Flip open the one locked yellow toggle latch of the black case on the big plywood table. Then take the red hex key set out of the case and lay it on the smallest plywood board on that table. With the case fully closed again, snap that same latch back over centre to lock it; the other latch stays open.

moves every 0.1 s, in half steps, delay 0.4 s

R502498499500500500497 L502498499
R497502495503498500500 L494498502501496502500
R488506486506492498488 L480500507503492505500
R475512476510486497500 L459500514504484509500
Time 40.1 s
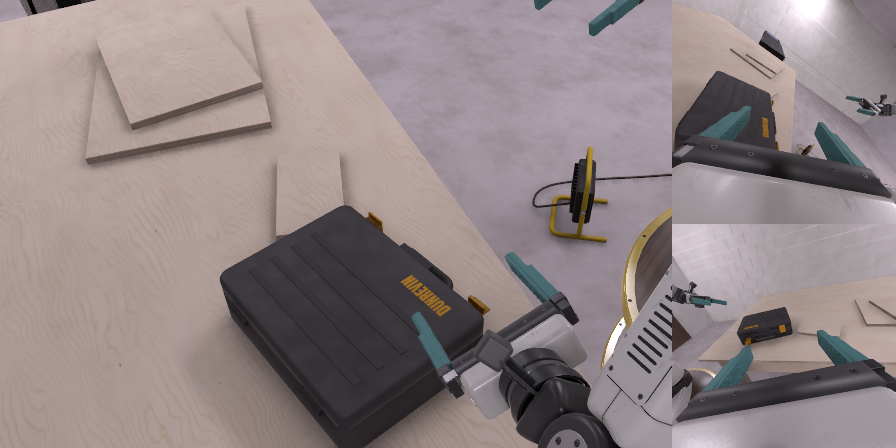C542 R582643521419529449446497584110e667569493 L523649380476527593588465533110e590570355

R460518464518480497491 L436500521506474513500
R450522457520476498500 L421502527505470514500
R448524454522474497491 L412506528502466513500
R449524455522472497500 L410510532496464508500
R449524455522472497491 L410514532490464503497
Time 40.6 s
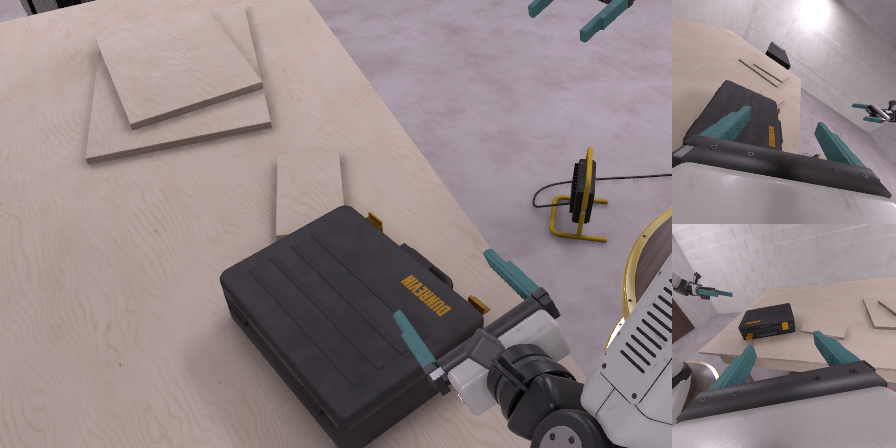C542 R578645517424534445439493579090e666569494 L516649382465523591586468541110e590571355

R450524457522474497500 L411518534484466499500
R450524457522474497491 L417522535481468494500
R448524458524474495500 L423526537480470489500
R448524458524474495490 L431530537480472485500
R448524458522474497500 L441534537481474479500
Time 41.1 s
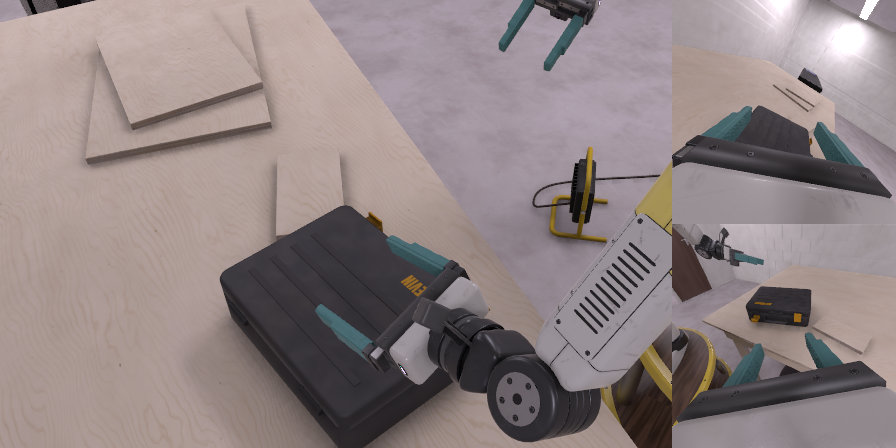C542 R562652505441549435420481557071e656571496 L490652391438522575571476566107e587570359

R449524460522474497491 L450536540481474477500
R450524460522474497500 L461538542483478476500e479506515
R451524459522474497491 L472538540483480473500e474508511
R451522459522474497500 L479536537483480473500e470512509
R451522461522474497500 L486534539484482474500e463520492
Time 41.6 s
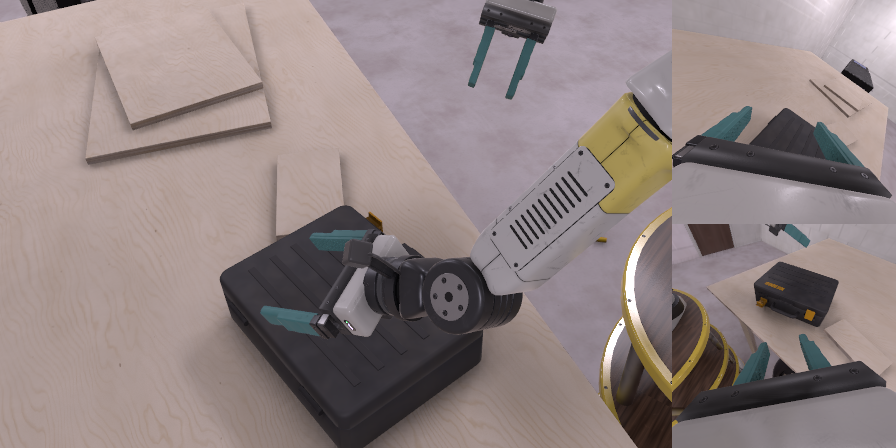C542 R547659493461565435408474530044e643575497 L470661402426544551548482586107e584569367

R449522463522476497496 L494530536486482473500e455532471
R449522463522476497500 L500528532486480470500
R451522461520474498500 L504526529486482470500
R449524463520472498500 L511526534486484470500
R447524464522474497500 L516522530486482470500
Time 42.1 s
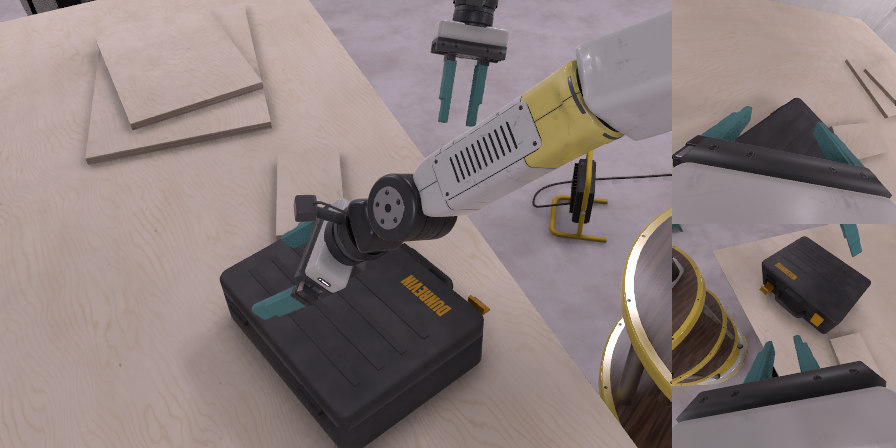C542 R532666482480579442403475500030e626581493 L463672413433568530528486595107e576572369

R449522463522474497500 L520518528486482470500
R449522463522474497500 L521514522487482475500
R449524465522474497500 L521512519489484478500
R451530466522474497500 L516506513493490483500
R455540468520476498500 L509502506
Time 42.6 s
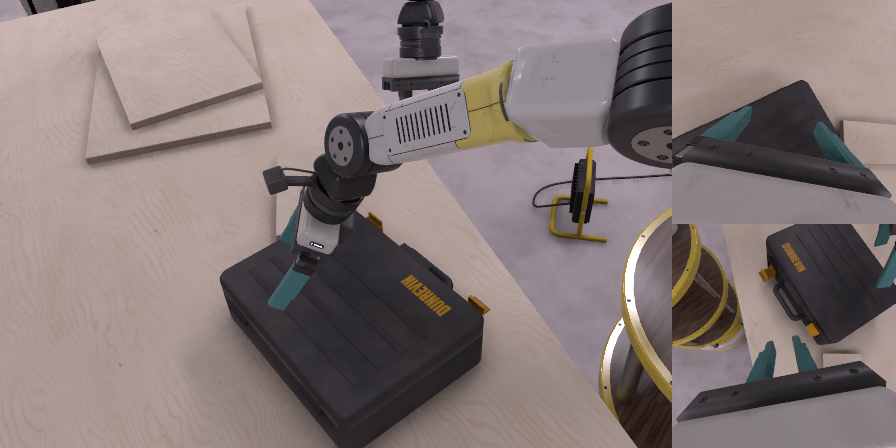C542 R517673472496590457406482470030e606591485 L465680422452587509507493600107e563580368

R465540475516480498500 L504498499499500498497
R480530485512486499500 L503498500500500500497
R493516493507494500500
R500506497503498500500
R503500500
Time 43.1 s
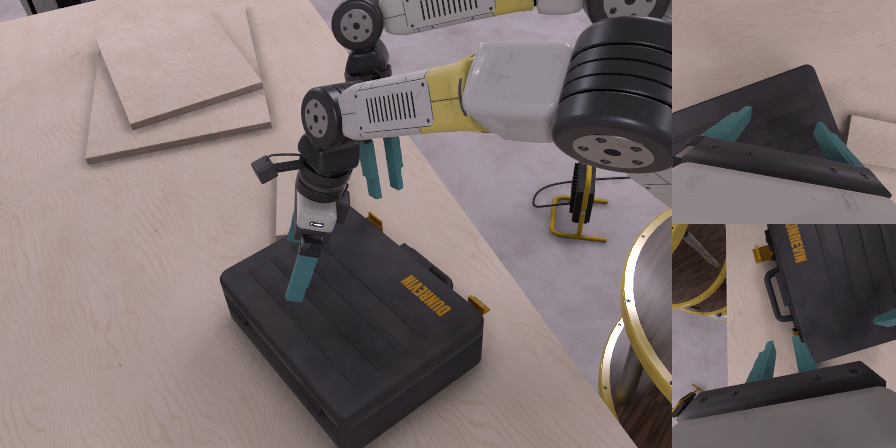C542 R504681463507597475415493447030e587609470 L468682426466594499497500600107e555585373

hold
hold
hold
hold
hold
L503496500
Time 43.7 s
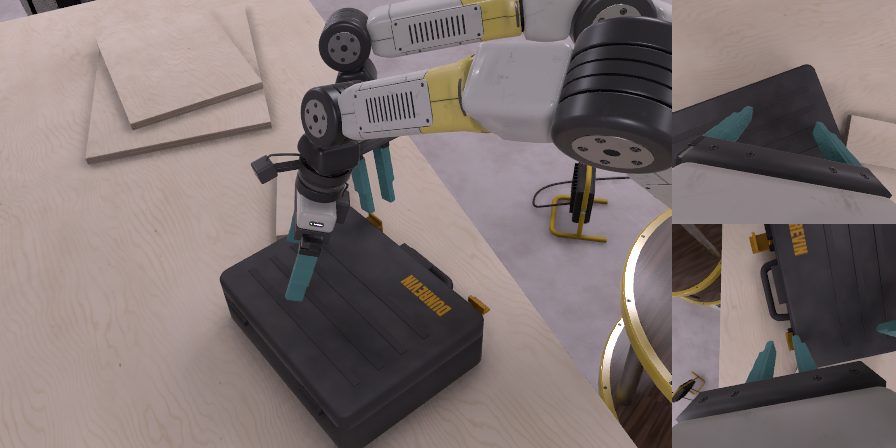C542 R500685461509598481419497441030e582616466 L468682426466594499497500600104e555585374

R508498501 L506494501
R508496501
hold
L503498500
hold
R504500499
R504508499 L503504500
R506520498 L504510499
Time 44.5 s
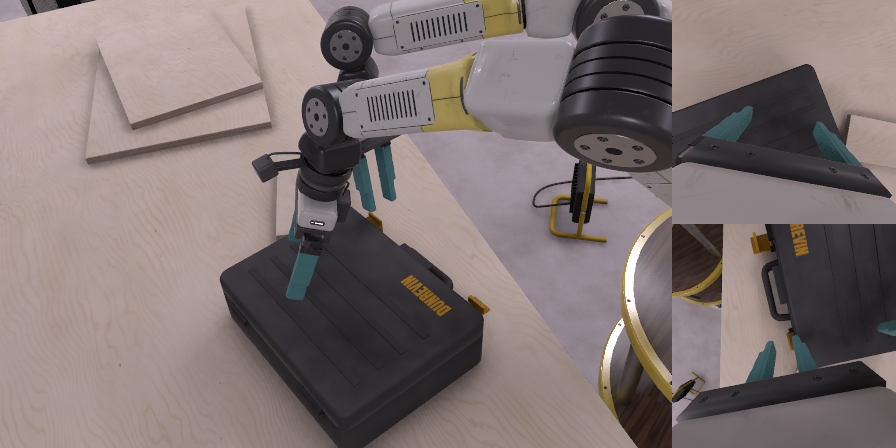C542 R501685461509598481419496442030e583615466 L468682426466594499497500600104e555585374

R506522498 L504518499
R506518501 L504524499
R504514502 L504528499
R504516502 L503528500
R505518504 L502524499
R503516500 L502526499499500498503
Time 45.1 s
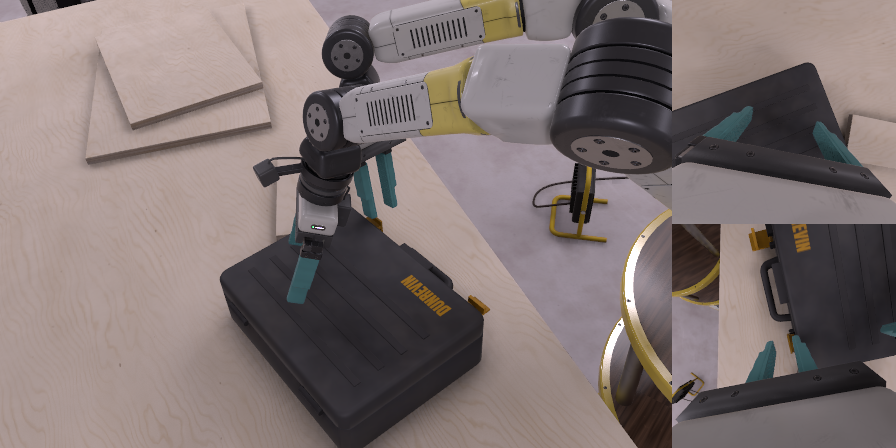C542 R501688461509598481419497442030e583615466 L468684426466594499497500600104e554586374

R503506500 L502526499496498498503
L502526499497498500503
L502526499497498500503
L502528499496498498503
L502528499496498498503
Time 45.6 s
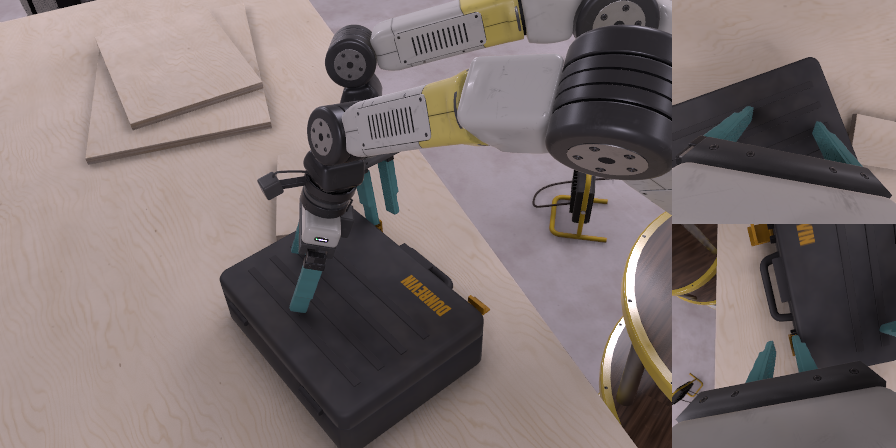C542 R502692461509598481419496442030e582615467 L469688426465594501497498600103e553587373

L502526499497498500503
L502526499497498500503
L502526499497498500503
L502526499497498500503
L502526499497498500503
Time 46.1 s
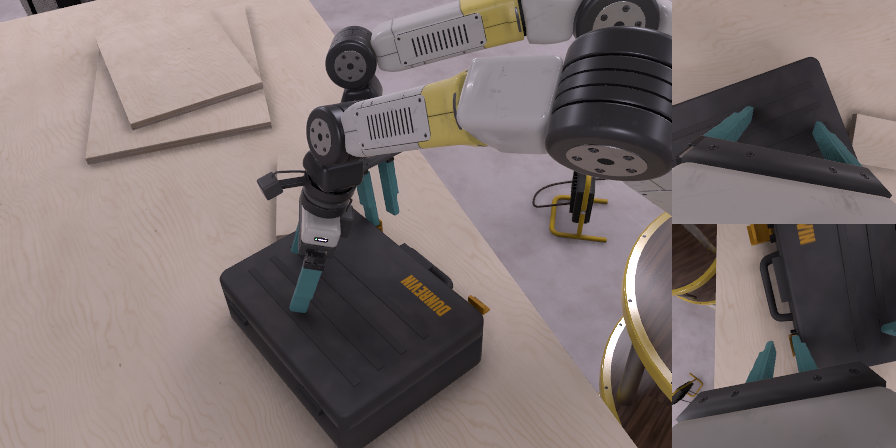C542 R502693461509598481419496442030e582616467 L469688426465594501497498600103e553587373

L502526499496498498503
L502526499496498498503
L502526499497498500503
L502526499496498501503
L502526499497498500503
L502528499496498498503
L502526499497498500503
L502526499497498500503
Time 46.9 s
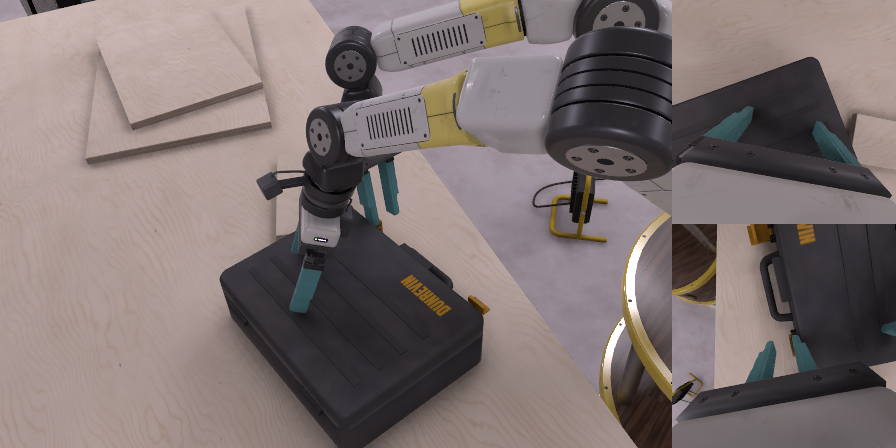C542 R502693461509598481419496442030e582616467 L469688426466594501497498600103e553587373

R500500500 L502526499497498500503
L502526499497498500503
L502526499496498498503
L502526499496498498503
L502526499497498500503
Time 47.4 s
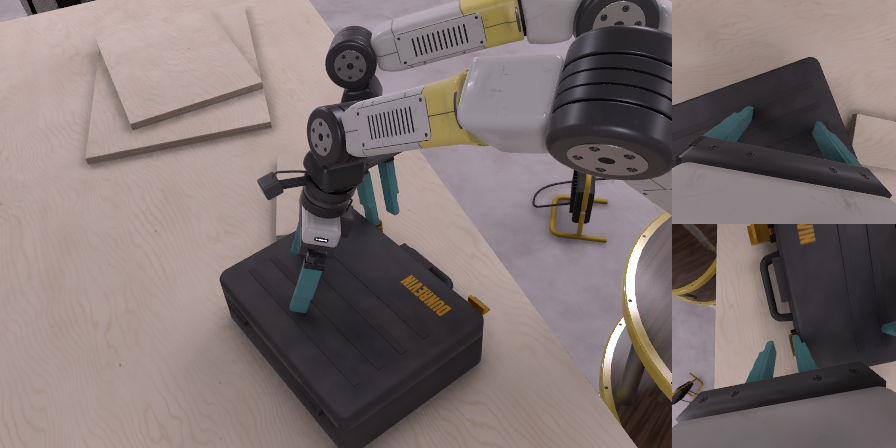C542 R502693461509598481419496442030e582616467 L469688426465594501497498600103e553587374

R503500500500506500500 L502526499497498500503
R504500499500520500500 L502526499497498500503
R506500498500532500500 L502526499497498500503
R506500498500536500500 L502526499497498500503
R507500500500538500500 L502526499497498500503
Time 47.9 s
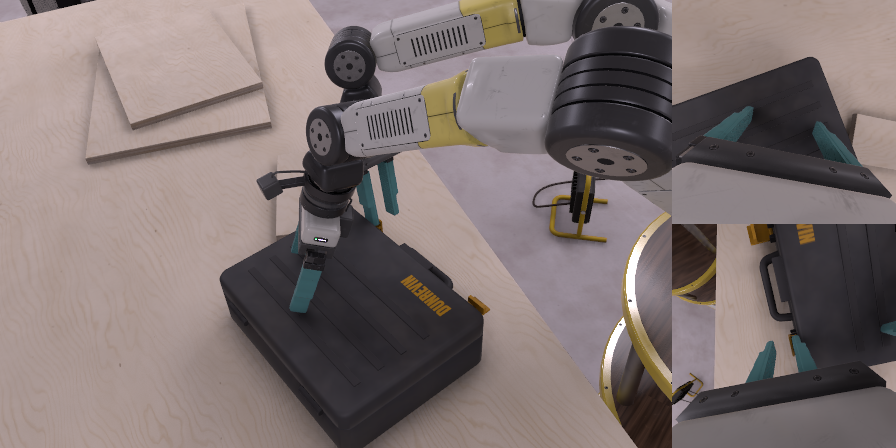C542 R501693461509598481419497442030e582616467 L469688426466594501497498600103e553587374

R507498500500538500500 L502526499497498500503
R510500503500530500500 L502526499496498498503
R515500507500516500500 L502526499496498498503
R518506512 L502526499497498500503
R515514511 L502526499497498500503
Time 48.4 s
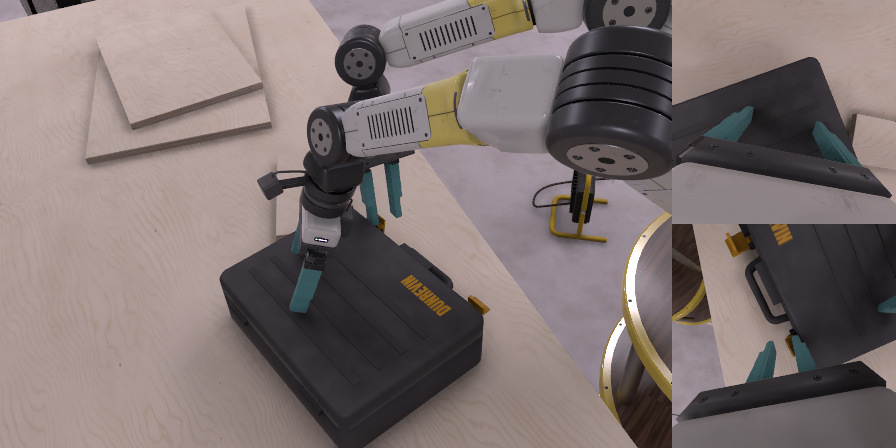C542 R502693461505598479408496461030e586610468 L469688426465594501497498600103e553587374

R514522510 L502526499497498500503
R512528506 L502526499497498500503
R510526503 L502526499497498500503
R507518503 L502526499497498500503
R506510501 L502526499496498498503
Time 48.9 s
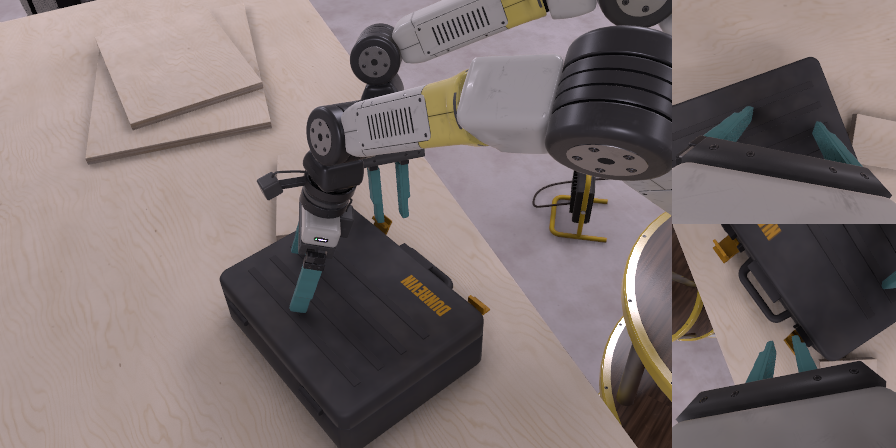C542 R505694463501598479403496478030e589604469 L469688426465594501497498600103e553587374

L502526499496498498503
L502526499497498500503
L502526499496498501503
L502526499497498500503
R501496502 L502522499497498500503
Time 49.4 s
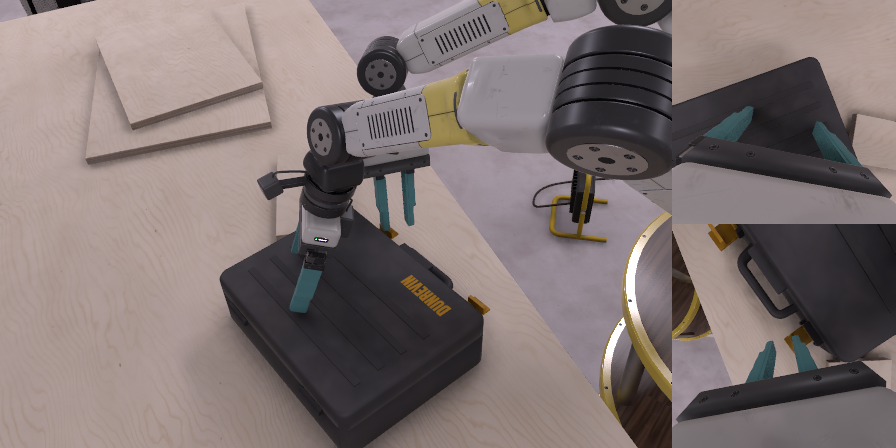C542 R507700464501598479403497478030e589605470 L469688426466594501497498600103e553587374

R502486503500504500500 L502512499496498501503
R502468506498508501500 L504492499496496501503
R503446510498512501500 L506464501496494505500
R505432521496518501503 L516442506494490512495
R512436531494526502500 L542456512493484517500
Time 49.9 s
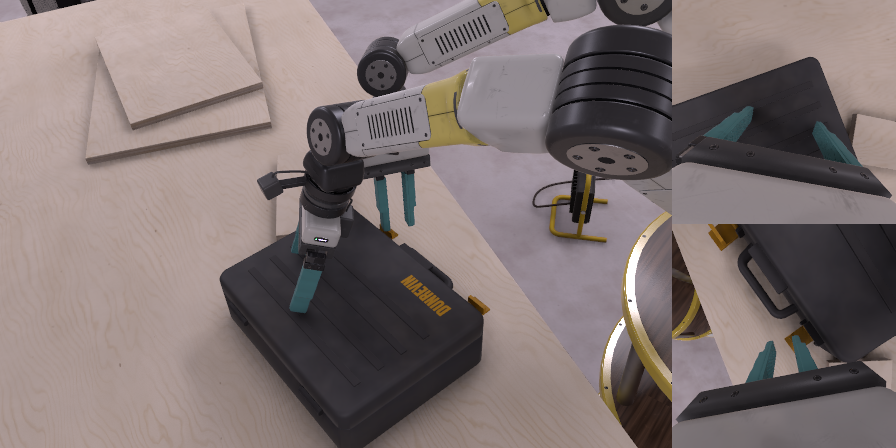C542 R507700464501598479403497478030e589605470 L469688426465594501497498600103e553587374

R518456543493530500510 L562482518491480521492e542460539
R522478548493532500500 L569498522490478524500e534470545
R523492553494532499506 L572508522490478524500e522480548
R523498553494532499500 L575510523491476526496e509490547
R524502554493532500506 L575512523493476525493
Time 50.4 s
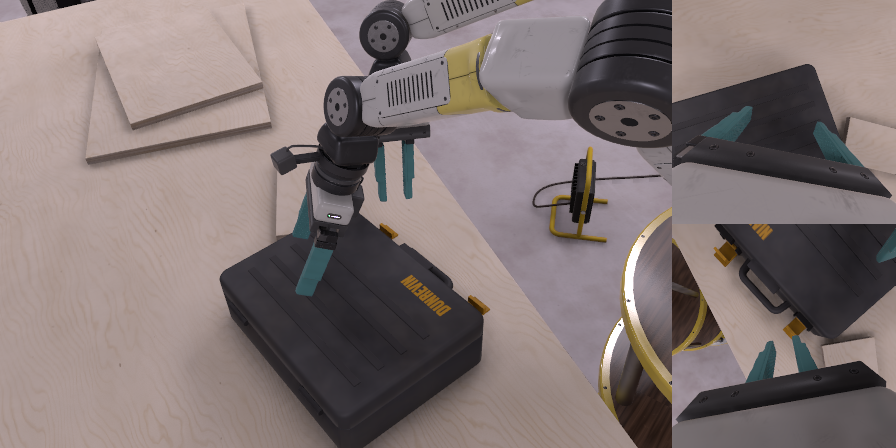C542 R508687469497597476400495493031e595598472 L473681427459591494489502599106e561580378

R525504553494532502500 L575510523493476525500
R525502556494534502506 L574510521490476524500
R525502556493532500500 L575510523490478524500
R524502554493532500505 L575510523493478525500
R525502553494532499500 L571508521493478525500
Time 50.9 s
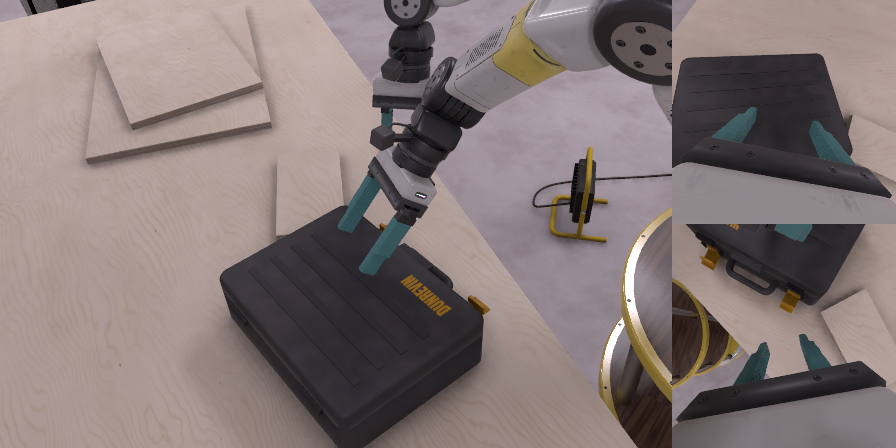C542 R513684483489595472403497524052e602593479 L492683433441577476468505595091e567574391

R523500547496528501503 L563508517492480520500
R517500537496522501500 L546506514493486515500
R511500522497514500500 L527502508497492510500
R507500510 L513500501
hold
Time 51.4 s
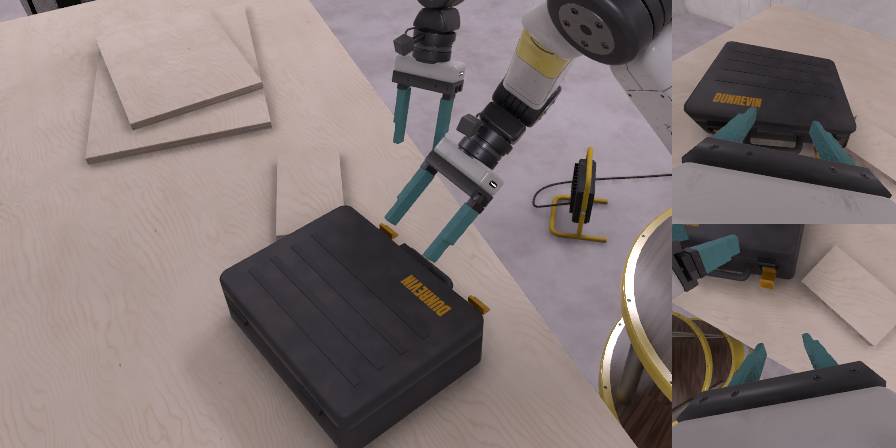C542 R520685499480593471416499554063e609589485 L512685440432559457448502585091e562580410

hold
hold
hold
L500500497
R500498497 L499502496
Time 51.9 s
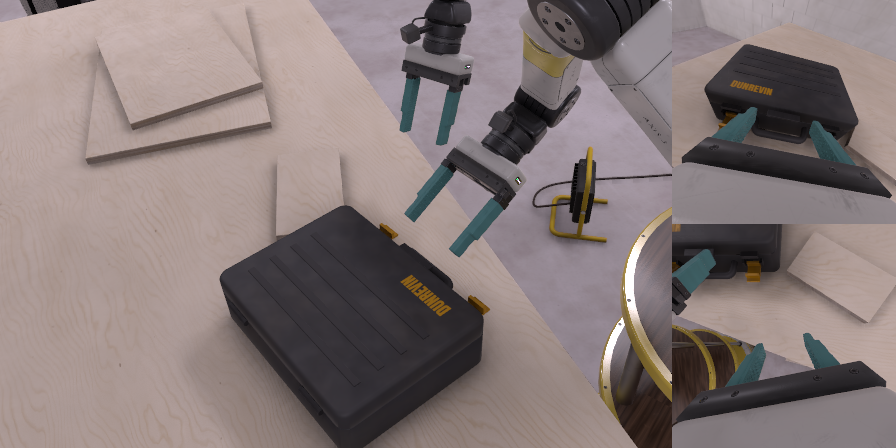C542 R522686505476593471422500563066e611588487 L519686442431553451442500581091e560583418

hold
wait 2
L497504495
L489510491e482514496
L480514485
L475518481
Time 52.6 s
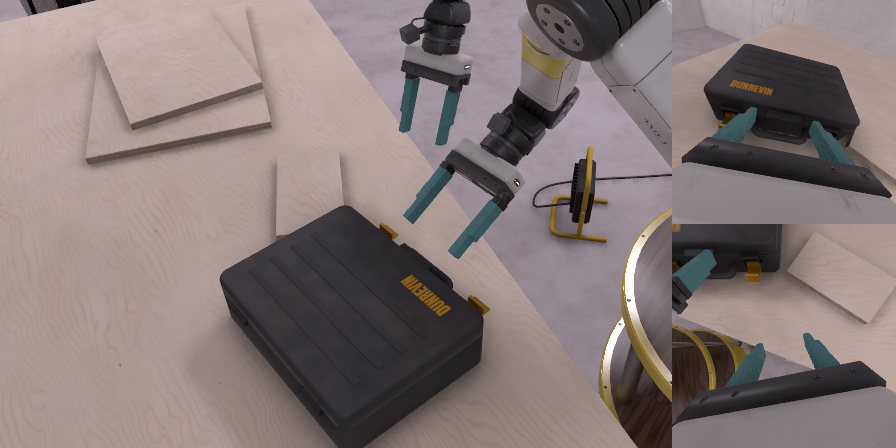C542 R522686504477593471422500563066e611588487 L519687441431553451442500581091e560584418

R503498498 L479516481
L486510488500500500500
R502498499 L495504493
L499500498
L500500497500500500473
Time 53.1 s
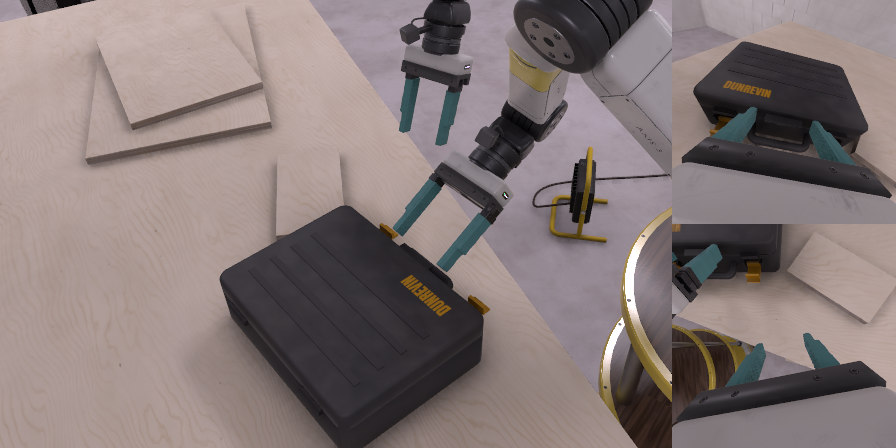C542 R522686504477593471422500563066e611588487 L513691438431553451442500581091e557586416

hold
hold
hold
hold
hold
hold
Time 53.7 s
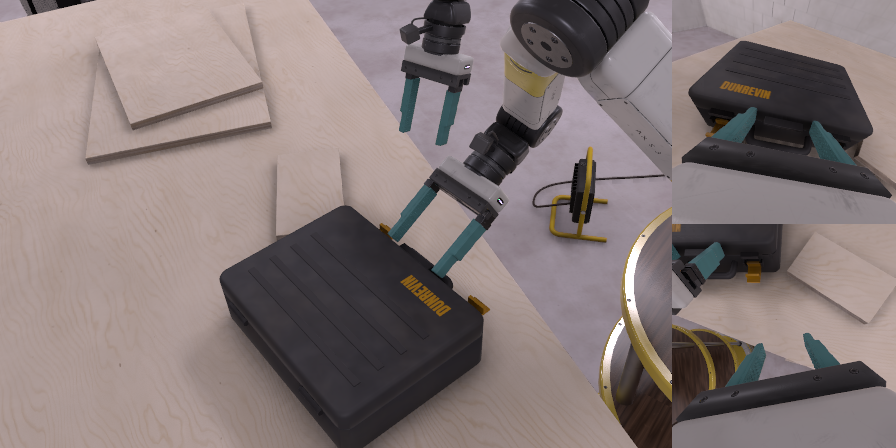C542 R522686504477593471422500563066e611588487 L512692437431553450442500581086e556587416

L500500497500500500495
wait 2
L500490497
L499478496502500499500
L497458495503500498500
L494440492502500496500
L486420488504500495500
L480406482505500494500
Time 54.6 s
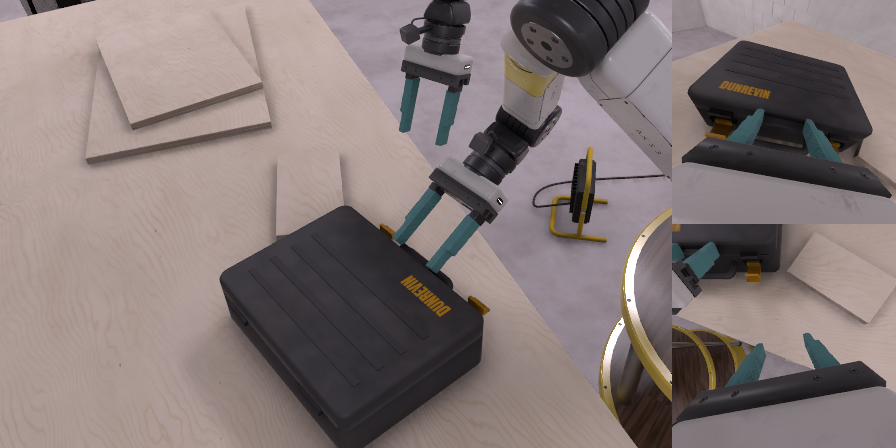C542 R522686504477593471422500563066e611588487 L512692437431553450442500581068e556586416

L471402476507500493500
L465404471506500491500
L457406467504498492500
L451412461505498494500
L446418458505498494500
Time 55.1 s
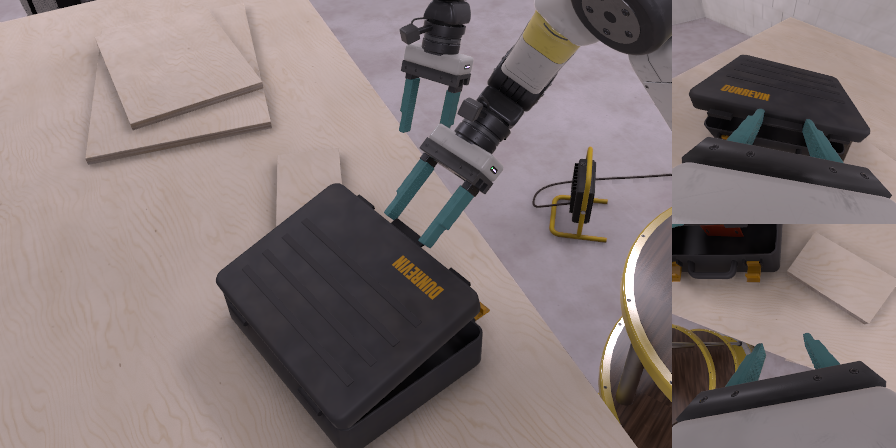C542 R522686504477593471422500563066e611588487 L510677435434559453442500581068e569574403

L440426454507498493500
L435432450506500491500
L432440445505498494500
L429448445504498492500e473510482
L427456442506500491500
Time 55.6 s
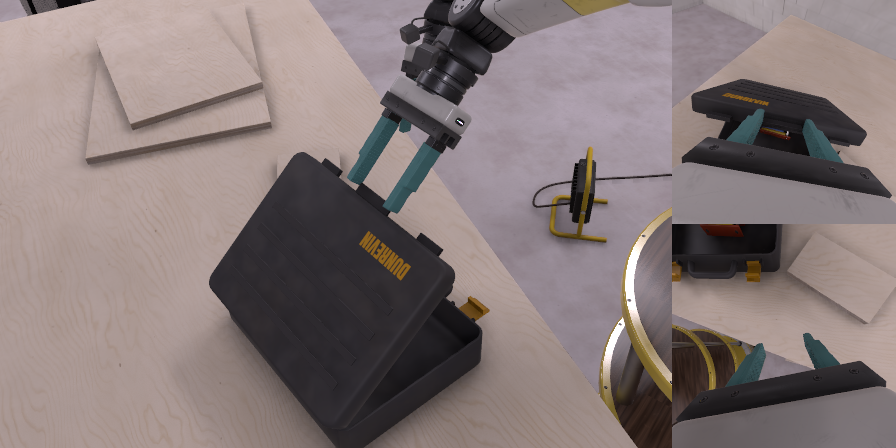C542 R522686504477593471422500563066e611588487 L497650426441568457442500581068e585565391

L423466439507500493500
L422474438504498492500
L421484436504498492500
L421492436504500492500
L419502435506500491500
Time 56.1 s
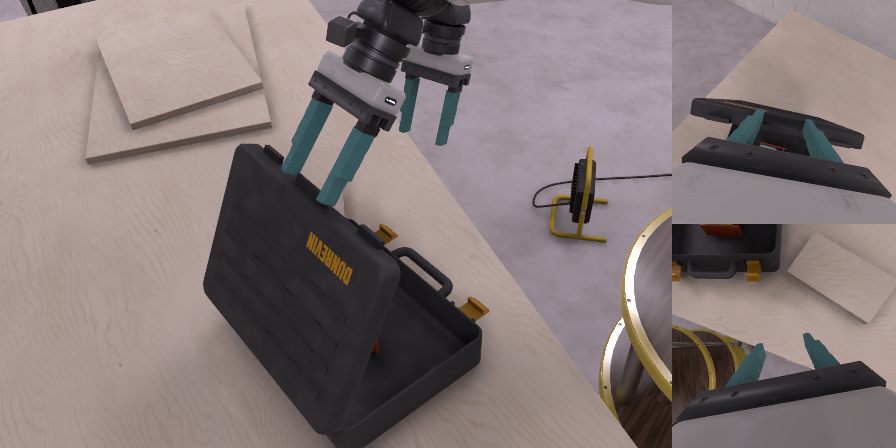C542 R522686504477593471422500563066e611588487 L477634412447576463442500582068e583566386

L419510435506498491500
L422520438504500492500
L427528442504500492500
L441530451505500494500
L455528464504500495500
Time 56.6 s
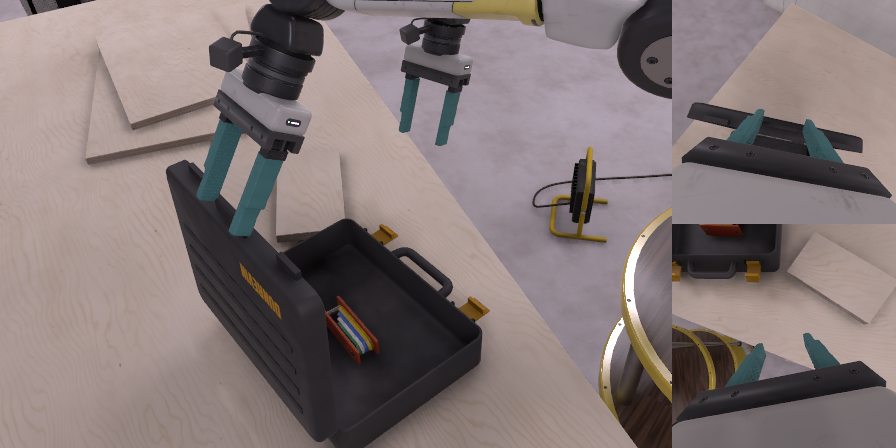C542 R522686504476593471422500563066e611588487 L454630395454583468442500581068e567575382

L471522476502500496500
L484514487500500497522
L497508495
L503504500
hold
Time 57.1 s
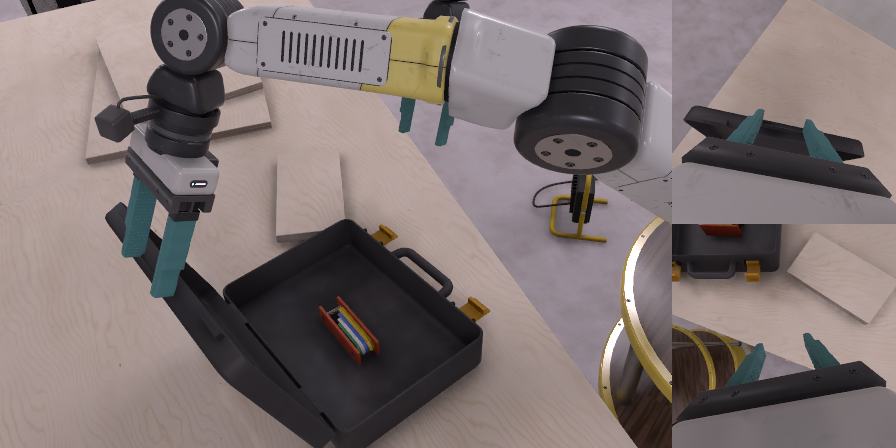C542 R521686504476593471422500563066e611588487 L435636381461588472441500581068e547592381

hold
hold
hold
hold
hold
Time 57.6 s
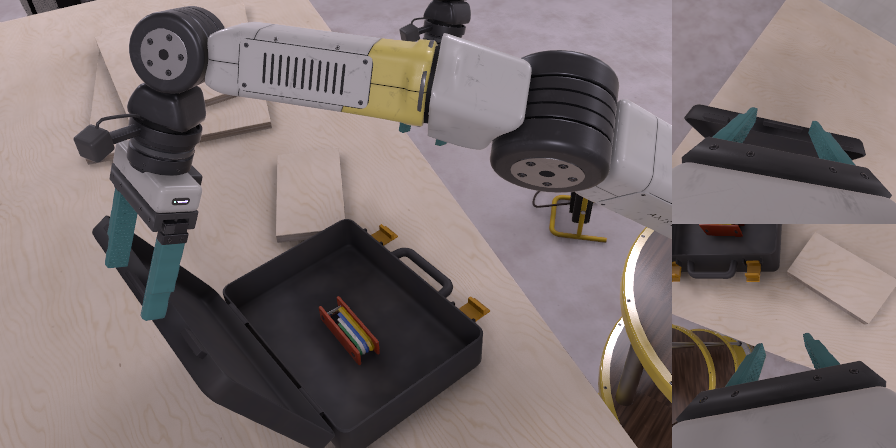C542 R522686504477593471422500563066e611588487 L432638379462588472441500581090e543596382

hold
L506496501
L508496501
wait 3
L508488504500504500500
L516474508500508500500
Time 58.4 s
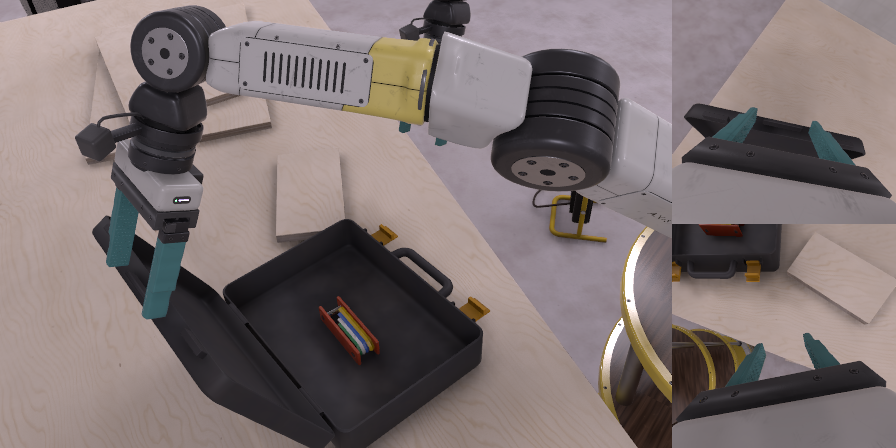C542 R521686504477593471422500563066e611588487 L433638379462588472441500581090e544596382

L529458516500516500500
L539454524500524497497
L544478530500528497500
L546512534500532497500
L548534537499536496500
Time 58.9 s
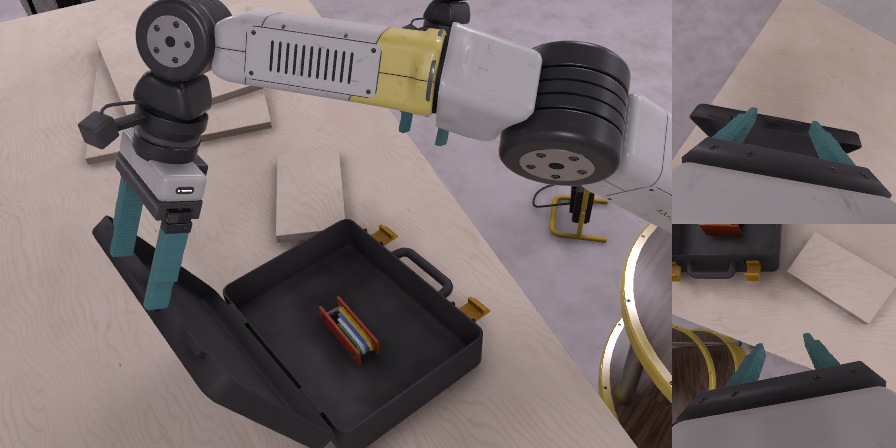C542 R521686504477593471422500563066e611588487 L434635380461588473444500583090e545594381

L550546536499536496496
L550552536500534497500
L553552536500534497497
L553552536500534497500e528486478
L551554535499534496500
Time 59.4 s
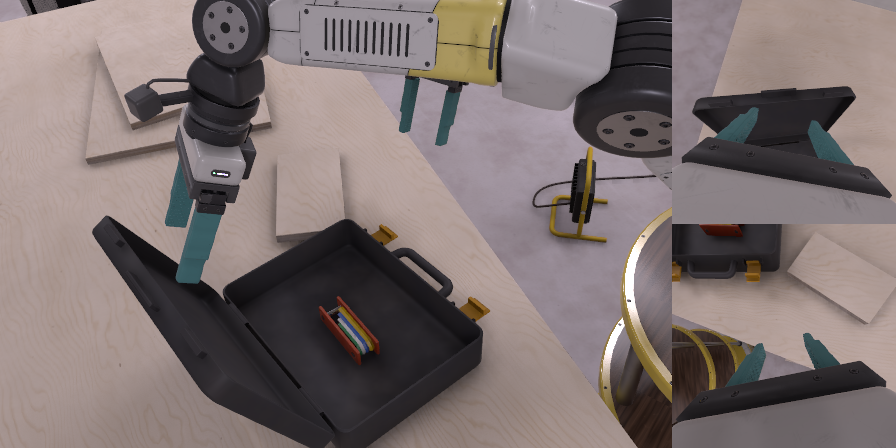C542 R522686504477593471422500563066e611588487 L446635390457589485473503596083e558582375

L551554535501536494500
L553552536502536496495
L553552536500534497500
L553552536499534496500
L551552535499534496500
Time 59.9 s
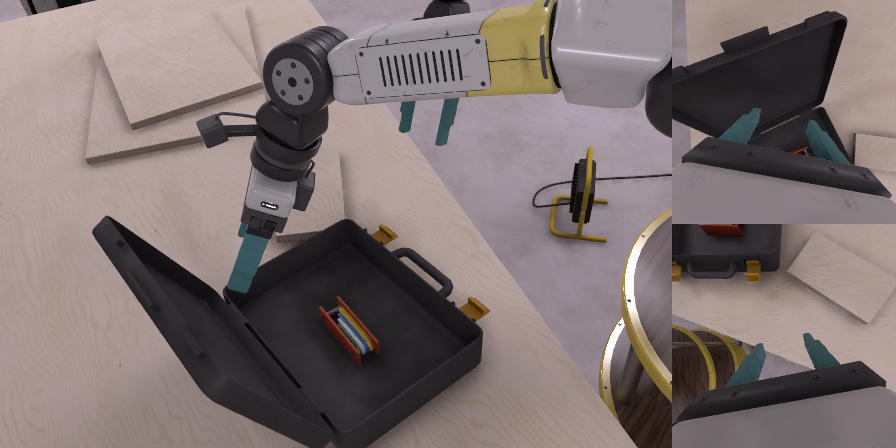C542 R522686504477593471422500563066e611588487 L458649399457590498502504600080e569576369

L553554533500534497495
L554554535500536497500
L553552533499536496497
L552552532499534496500
L550554529500534497500
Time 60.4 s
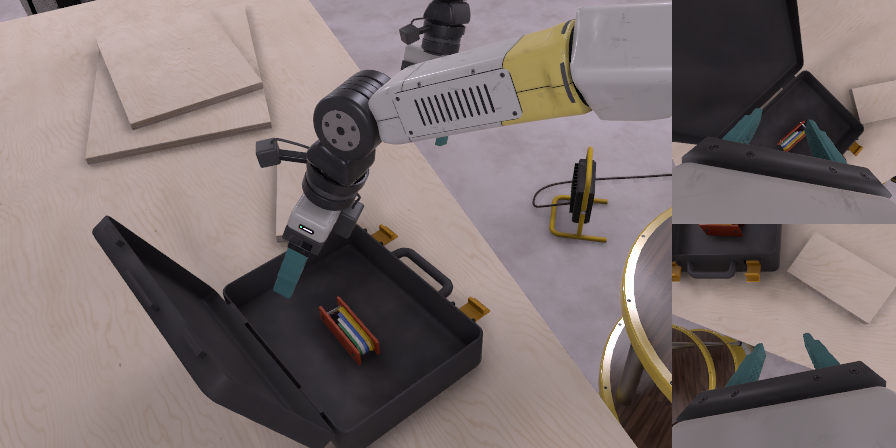C542 R521686504477593471422500563066e611588487 L473667410463592512539503592070e574574365

L540556518500534497500
L527558503499534496500
L510560486499534496500
L499558474500532497500
L495544476500524497500
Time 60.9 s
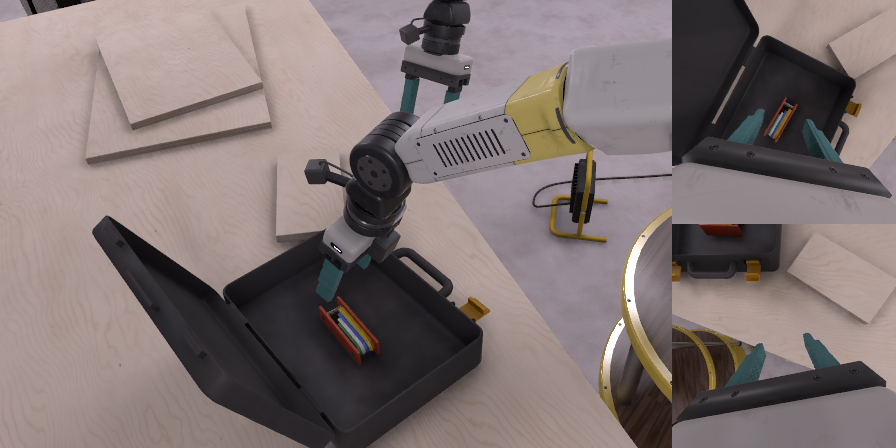C542 R522686504477593471422500563066e611588487 L487682418472593523567502574067e572577360

L500528486499514498500
L501512494500506500500
hold
hold
hold
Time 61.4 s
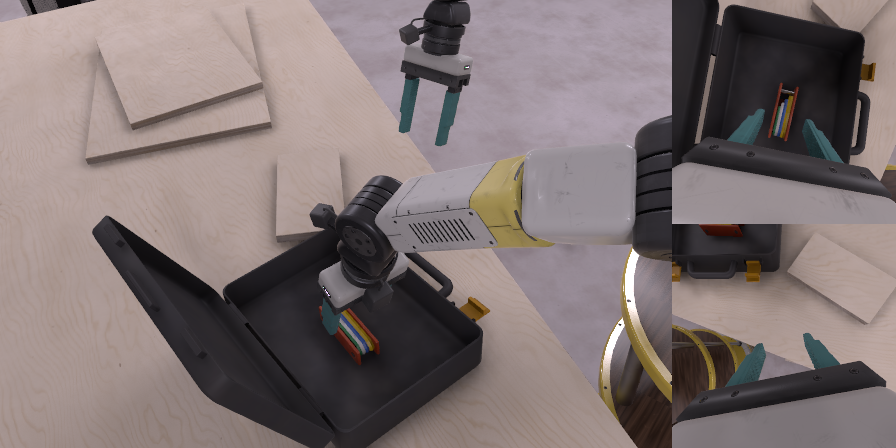C542 R521686504477593471422500563066e611588487 L488697414482594529585500552067e563590348

hold
hold
L502498499
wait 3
L501504502
L499512506
L497522510
L498532514500498500500
